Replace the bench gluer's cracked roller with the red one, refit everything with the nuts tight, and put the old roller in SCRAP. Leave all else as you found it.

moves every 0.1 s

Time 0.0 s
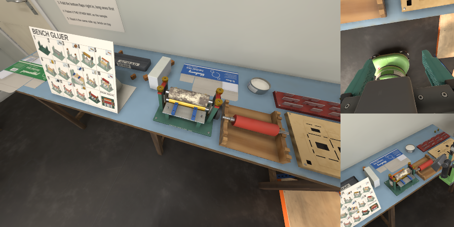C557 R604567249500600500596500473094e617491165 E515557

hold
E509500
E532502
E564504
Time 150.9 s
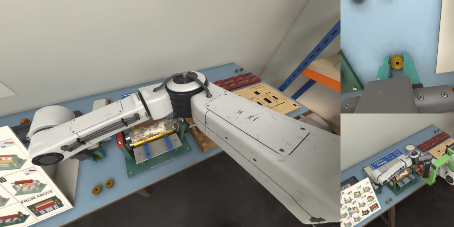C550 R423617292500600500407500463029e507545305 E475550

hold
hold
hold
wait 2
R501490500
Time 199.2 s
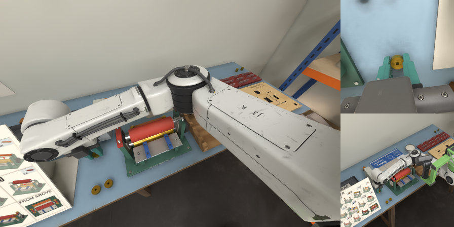C550 R423611292500600500409500460024e508542306 E475550

R505468501500486500500
R510457504500476500500
R517449507500468500500
R523446509500463499500
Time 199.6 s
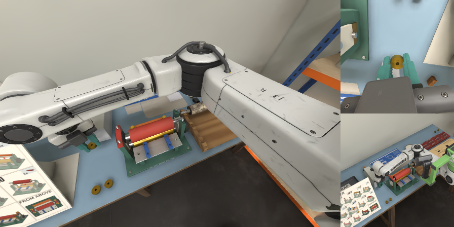C550 R429592294499600500430500428024e512531310 E475550

R528447511500461499500
R533450513500461499500e531468511
R536455514500463500500e536473511
R534467513500469500500e534483509
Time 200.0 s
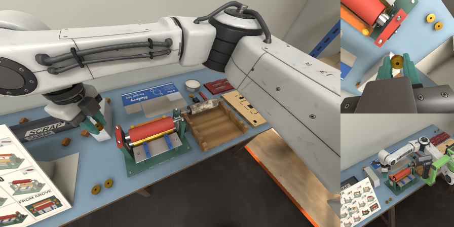C550 R442572300499600500478500402024e525519315 E475550

R530482512499475499500e530492507
R523500509499482499500
R515511506500488500500
R507517503500494500500
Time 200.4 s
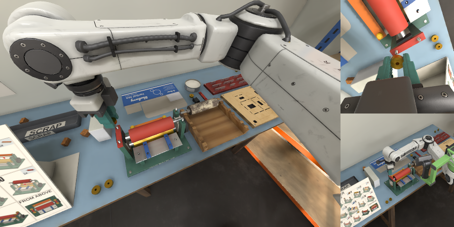C550 R451572303500600500502500400024e536519317 E475550

R502516501500497500500
R501510500
hold
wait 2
R500500500
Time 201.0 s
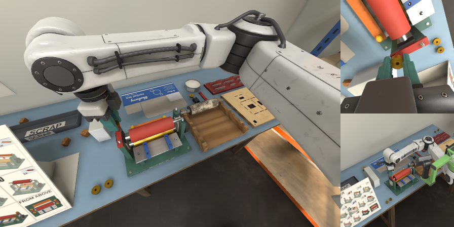C550 R451576303500600500504500400024e536522317 E475550

R500501500
R500502500
R500503500
R500505500
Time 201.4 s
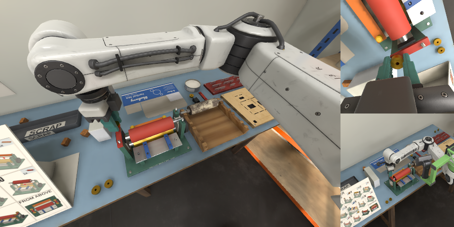C550 R451577303500600500504500400024e536523317 E475550

R500505500
R500504500
hold
hold
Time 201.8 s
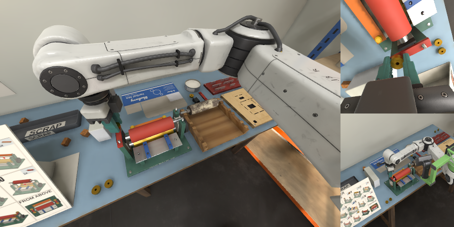C550 R451579303500600500504500400024e536524317 E475550

R500500500500523500500e501496500
R500501500500546500500
R500501500500556500500e501496500
R500501500500557500500
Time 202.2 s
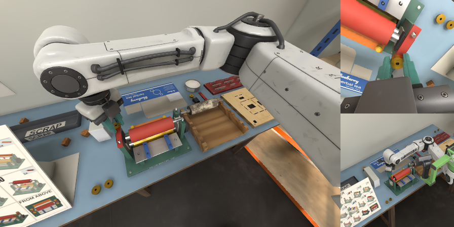C550 R451579303500600500443500417024e536523317 E475550

R500501500500557500500
R500501500500557500500e501497500
R500501500500557500500
R500501500500556500500e501496500
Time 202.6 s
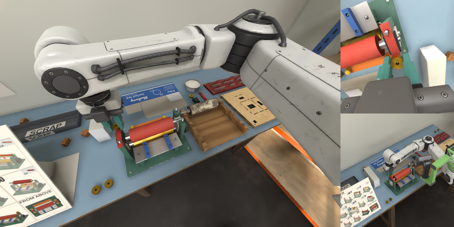C550 R451579303500600500401500487024e536522317 E475550

R500501500500556500500
R500501500500557500500e499494499
R500501500500557500500
R500501500500557500500
